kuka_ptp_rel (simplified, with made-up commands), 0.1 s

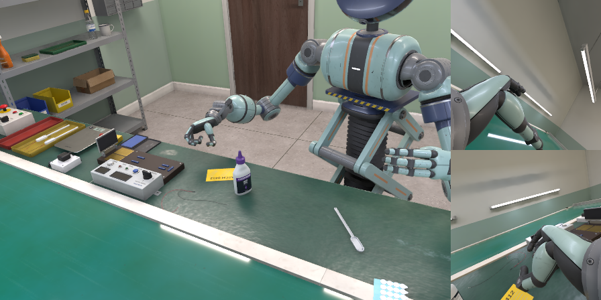R joints 13 35 -2 110 47 -43 50, 618 -269 848, 47 70 -54, 88 -39 27, 22, tips 16 21 107, 17 71 108, 6 43 74, -10 40 66. L joints 14 29 34 111 97 -57 25, 518 378 1042, 42 -91 -2, -82 -37 -43, 96, tips 15 12 123, 21 -106 124, 4 -106 125, -13 -107 122. Torso joints 270. Camera 1205 736 1488, -49 -72 -50, -79 61 -10

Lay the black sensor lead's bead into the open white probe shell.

R: PTP_REL {A1 4.27, A2 0.24, A3 -3.48, A4 -3.29, A5 1.39, A6 -2.50, A7 -2.23}
R: GRIP(11.1)
R: SET_thumb({thumb_x -0.2, thumb_y 1.9, thumb_z 0.5})
R: SET_index({index_x -0.5, index_y -1.0, index_z -0.4})
